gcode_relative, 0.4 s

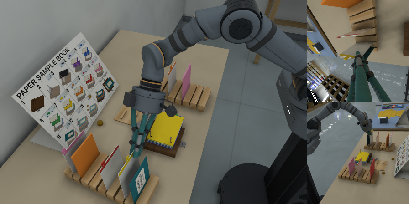R 627 290 172, 14 59 -79, 22 -80 -56, 6. Base. Camera 514 709 832, 9 -69 -72, -99 -13 0

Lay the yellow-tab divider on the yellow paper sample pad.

G91 G1 X-2.3 Y-26.0 Z91.9 A14.2 B-4.6 C-1.7 S0.0
